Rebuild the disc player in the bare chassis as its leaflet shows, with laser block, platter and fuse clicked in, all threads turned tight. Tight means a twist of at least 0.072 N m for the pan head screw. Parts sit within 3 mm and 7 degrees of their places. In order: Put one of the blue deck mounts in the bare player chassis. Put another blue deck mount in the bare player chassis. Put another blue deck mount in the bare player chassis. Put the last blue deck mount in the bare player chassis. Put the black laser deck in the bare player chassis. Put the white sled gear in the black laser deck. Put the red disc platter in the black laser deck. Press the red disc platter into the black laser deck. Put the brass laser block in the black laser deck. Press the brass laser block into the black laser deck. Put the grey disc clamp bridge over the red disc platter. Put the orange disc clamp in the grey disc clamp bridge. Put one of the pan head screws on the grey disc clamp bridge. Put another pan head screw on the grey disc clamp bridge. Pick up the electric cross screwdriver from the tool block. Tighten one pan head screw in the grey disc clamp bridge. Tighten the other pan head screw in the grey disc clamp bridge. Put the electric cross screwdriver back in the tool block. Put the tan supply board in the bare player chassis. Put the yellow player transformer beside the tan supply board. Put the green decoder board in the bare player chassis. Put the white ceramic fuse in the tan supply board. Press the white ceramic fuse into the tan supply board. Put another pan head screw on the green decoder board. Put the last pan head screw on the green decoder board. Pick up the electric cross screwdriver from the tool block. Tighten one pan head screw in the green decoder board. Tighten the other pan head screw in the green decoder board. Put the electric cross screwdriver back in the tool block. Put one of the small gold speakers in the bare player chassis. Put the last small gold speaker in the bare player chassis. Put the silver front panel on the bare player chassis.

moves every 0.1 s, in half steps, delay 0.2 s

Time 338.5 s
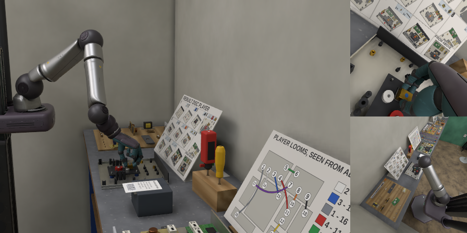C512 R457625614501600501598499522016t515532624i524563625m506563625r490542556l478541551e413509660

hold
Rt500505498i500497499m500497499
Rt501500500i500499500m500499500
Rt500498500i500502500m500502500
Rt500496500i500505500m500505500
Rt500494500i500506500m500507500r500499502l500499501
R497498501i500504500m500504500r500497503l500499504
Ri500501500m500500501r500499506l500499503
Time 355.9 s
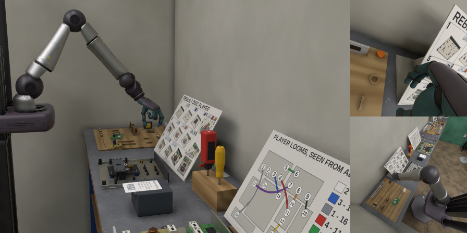C512 R476605709500600501598500483048t515516624i524578625m506578625r490540566l478539560e391490696

R616526572500542500500
R620542538500544500500
R608558502500540500500
R592566481500534500500
R560564475500522500500
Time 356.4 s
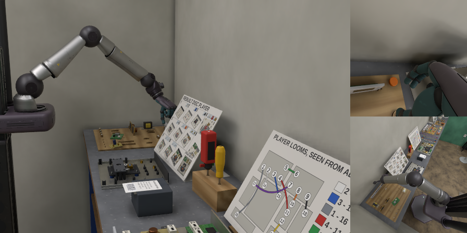C512 R499610726500600500590500455048t515516624i524578625m506578625r490540566l478539560e407511705

R534556479501512498500
R514536490
R504518493
hold
hold
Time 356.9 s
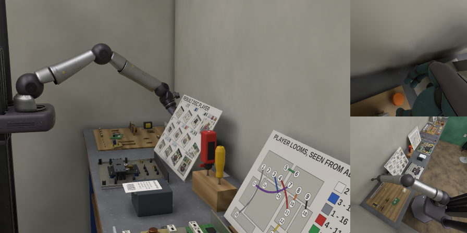C512 R509621723500600500583500444047t515516624i524578625m506578625r490540566l478539560e414524707

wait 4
R499498496
hold
hold
Rt500502500i500499500m500499500
Rt501506499i500497500m500497499r500500498l501500499
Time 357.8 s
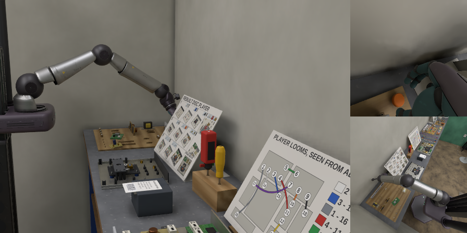C512 R509622722500600500583500444047t515516624i524578625m506578625r490540566l478539560e414524706

Rt500501500i500499500m500499500r500500499l501500500
Rt500505500i500497500m500497500r500500499l500500499
Rt500501500i500497500m500497500r500500501l500500501
Rt500503500i500498500m500499500l500500501
Rt500499500
Rt500504500i500498500m500498500r500500499l500500499
R497508497t500499500i500499500m500499500r500500499l501500500
R495522496500502500500r500499500
R493536496r500500501
R495538496
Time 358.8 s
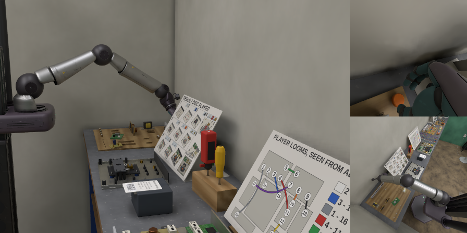C512 R509623722500600500583500444037t515521624i524573625m506573625r490540566l479539559e414525707

R497530497
hold
R498506499
hold
hold
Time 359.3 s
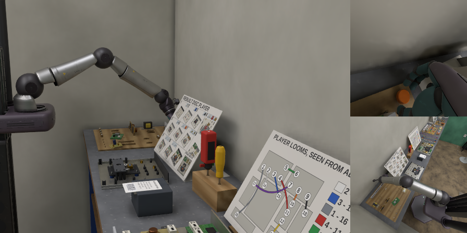C512 R509629722500600500583500444038t515520624i524573625m506574625r490540567l479539560e415528708

hold
Rt500505500i500495500m500496500
hold
Ri500495500m500496500
Rt500504500i500495500m500496500
Ri500495500m500496500
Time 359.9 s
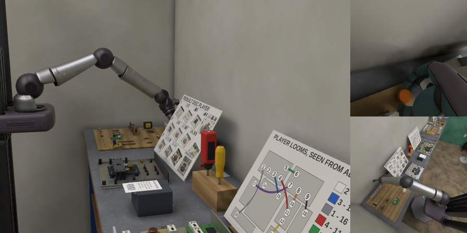C512 R508629722500600500583500444029t515525624i524568625m506570625r490540567l479539560e415528708

Rt500504500i500495500m500496500
Rt500499500i500500499m500496500
Ri500501500m500496500
Rm500496500
Rm500495500
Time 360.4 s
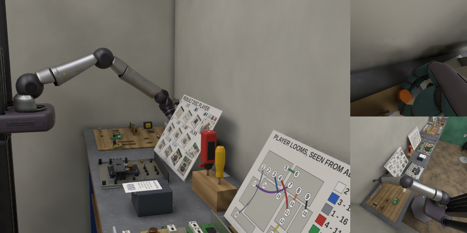C512 R508629722500600500583500444024t515525625i524565625m506563625r490540567l479539560e415528708

Rt500505499i500498499m500499499r500500499
Rt500509498i499497499m500499499r500500497l500500498
Rt500507499m500500499l500500497
Rt500506499m500497499r500500497
Rt500506499i500497499r500500497l500500497
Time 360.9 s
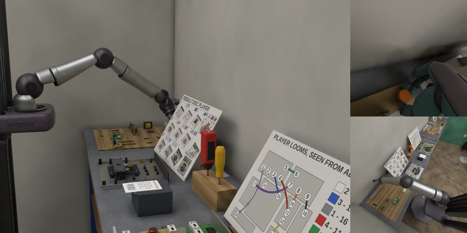C512 R508629722500600500583500444022t515527624i523565625m506563625r490540564l479539557e415528708

Rt500507498i500496499m500496498r500500497
Rr500500497l501501498
Rr500500497l501501498
Rm500496499l500501498
R496488499
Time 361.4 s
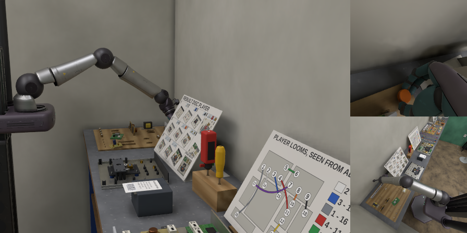C512 R508629722500600500583500444021t515527624i524564625m506562625r490540559l479540554e415528708

R494468498r500501498l500501498
R479442502
R453418504e464422493
R422404503r500501499e444394493
R395396494
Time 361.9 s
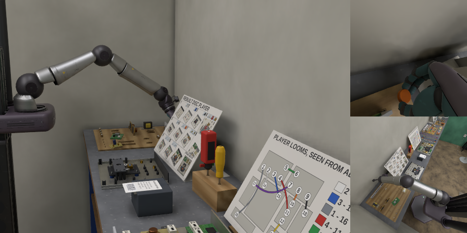C512 R506622723500600500583500444021t515527624i524564625m506562625r490541557l479541552e412522708

R376402476t501509498i499496499m500495498r499501499l500501500
R367416448t501510498r499501499
R374436414t501511498i499495499m500494498
R388458383r500501499
R405478361l500500499
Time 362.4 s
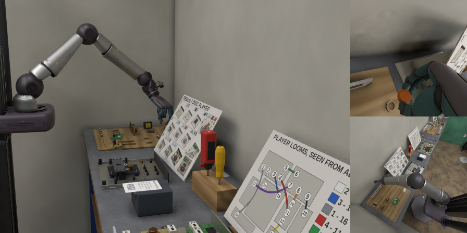C512 R483604717501600500583500444021t515528624i524564625m506562625r490542556l478542551e394496704

R421492345499500502500e451444441
R435500339499494502500e465454439
R446502337499484502500
R452504338500472500500
R456504340500464500500
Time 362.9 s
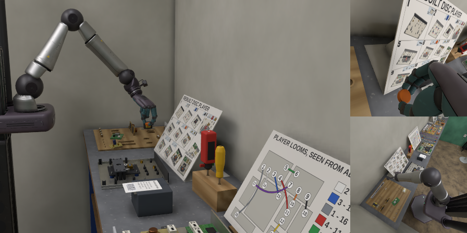C512 R467601687500600500584500446021t515528624i524564625m506562625r490543556l478542550e383484693

R458502340502458501500
R459500343502456501500
R462500341502454501500e503492404
R461498343501452498500e509500411
R458502346500450500500
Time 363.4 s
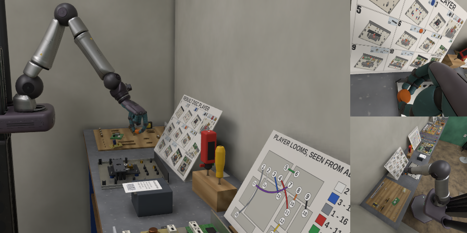C512 R459602655500600500596500472021t515528624i524564625m506562625r490543556l478542550e382480678

R457504348500450500500
R457512350502450501500
R456522352502450501500
R459540370502454501500
R464562394502464501500
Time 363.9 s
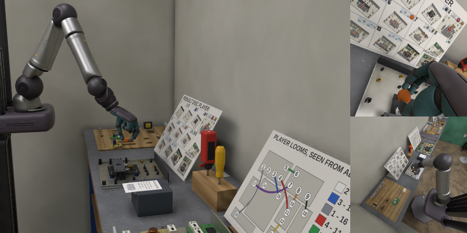C512 R451604625500600501600500507021t515528624i524564625m506562625r490543556l478542550e387484661

R473572431503476499500
R485570462
R492552485
R497530497t501509498i500496499m500495498
Rt501507498i500497499m500496498
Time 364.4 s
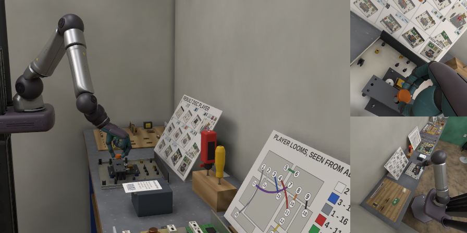C512 R446616610500600502597500524021t515528624i524564625m506562625r490543556l478542550e397495647

Rl501500501
Rr500500501
hold
hold
R498498499
hold
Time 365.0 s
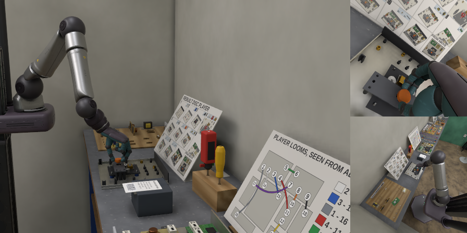C512 R446618610500600502597500524021t516527624i524564625m506562625r490543557l478542551e398496646

R500500500
R499506502
R499510502498498499500
R499514502
R497514501
R497512501
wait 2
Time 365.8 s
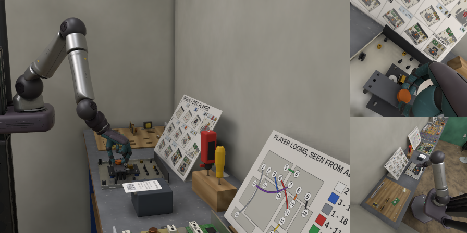C512 R447620610500600501597500525021t516527624i524564625m506562625r490543557l478542551e399497645

R498500499
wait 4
R497500503
hold
hold
hold
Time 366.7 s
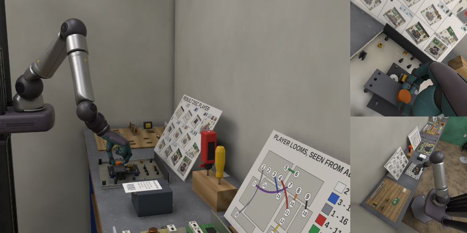C512 R447621611500600501597500525021t516527624i524564625m506562625r490543557l478542551e399498645

hold
Rt500504499i500498499m500498499
Rt500501500i500501500m500500501
Rt500498500i500502500m500502500
Rt500496500i500505500m500505500
Rt500494500i500506500m500510500r500499502l500499501
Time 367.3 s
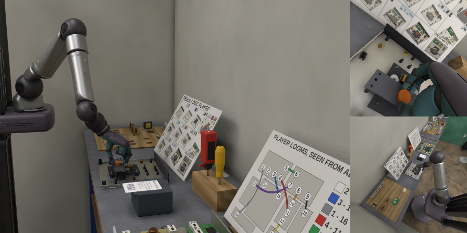C512 R446621611500600501597500525024t515525624i524565625m506563625r490543557l478542551e399498645

Rt500496500i500507500m500511500r500498504l501497503
Rt500499500i500506501m500509501r500499503l500499503
Ri500502501r500497504l500499506
Rm500499500r500498504
hold
